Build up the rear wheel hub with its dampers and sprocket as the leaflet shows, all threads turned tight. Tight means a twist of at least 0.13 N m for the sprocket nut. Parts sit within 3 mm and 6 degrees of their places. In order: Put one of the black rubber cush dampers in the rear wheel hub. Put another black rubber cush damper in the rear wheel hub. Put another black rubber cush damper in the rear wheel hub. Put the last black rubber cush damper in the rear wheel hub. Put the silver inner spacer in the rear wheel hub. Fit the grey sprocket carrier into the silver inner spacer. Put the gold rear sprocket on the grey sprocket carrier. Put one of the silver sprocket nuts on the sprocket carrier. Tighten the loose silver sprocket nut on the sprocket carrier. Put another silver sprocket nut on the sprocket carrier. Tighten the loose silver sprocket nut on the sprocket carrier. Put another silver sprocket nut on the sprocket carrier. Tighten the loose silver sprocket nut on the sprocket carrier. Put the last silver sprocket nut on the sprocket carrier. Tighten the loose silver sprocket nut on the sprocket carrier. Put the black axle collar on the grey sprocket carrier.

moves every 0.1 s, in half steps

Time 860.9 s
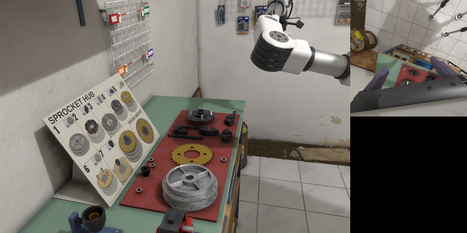C525 R596577528505599510527508404110e563545440

hold
B503503500
B511511500
B521521500
B529529500
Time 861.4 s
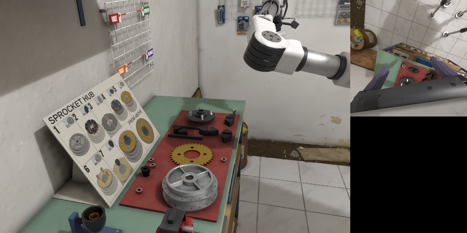C525 R588577526505599510527508404110e558545439

B533532500
B531530499
B524524499
B513514500
hold
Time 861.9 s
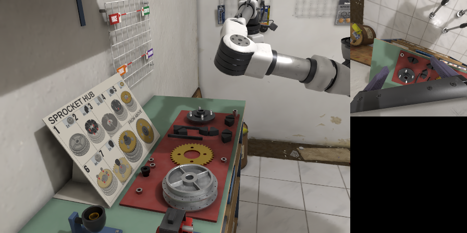C525 R570578524506599510527508404110e539545436

hold
hold
hold
hold
hold
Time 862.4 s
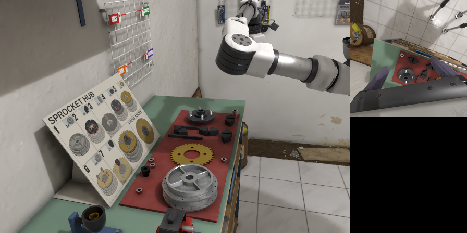C525 R572577524505599510527508404110e539545436

hold
R487496496500500500460
R470494491500502503460
R443500485505510510460
R419512479508518518500
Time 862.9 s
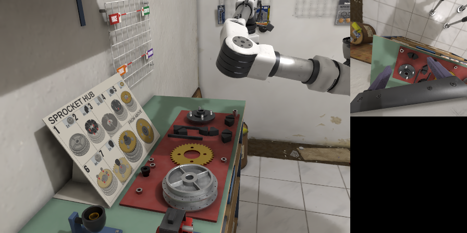C525 R563577522501599512522511403087e539546433

R396528474510528531460e501522438
R383540470509538541469
R379548469504546542500
R381554469500548538500e508536436
R386562470493550531500
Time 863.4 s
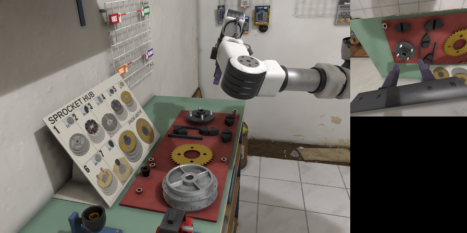C525 R533589514476595520481515403049e540554416

R393568468485552522500
R400576470478552509500
R406584469474550498500e500530492
R414592469472548483500
R424594470471544473500
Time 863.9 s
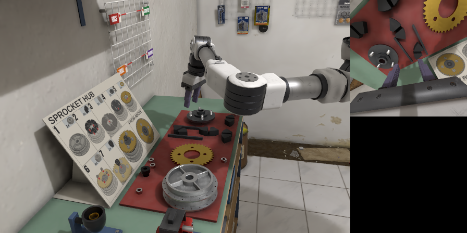C525 R509610506485598510439499420049e540563412

R440592477476534473500
R454582482482524478500e491526539
R470560488490516488500
R483538495496508496500
R493518499
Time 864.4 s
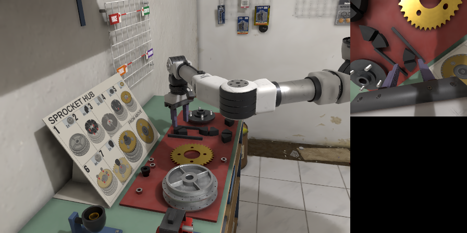C525 R499626502500600500427499432049e538570420

R497506500500500500500
R500500500
hold
hold
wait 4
R499508501
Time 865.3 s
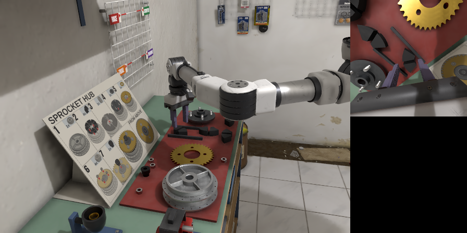C525 R499627502500600500427499432049e538571420

R499516501500502500500
R500526503
R499530501
R499528501
R499518501
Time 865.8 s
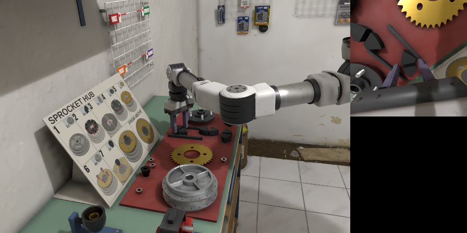C525 R499633502500600500426500432049e538574421

R500508500
hold
R500500500
R500500500500500500474
hold
R500500500
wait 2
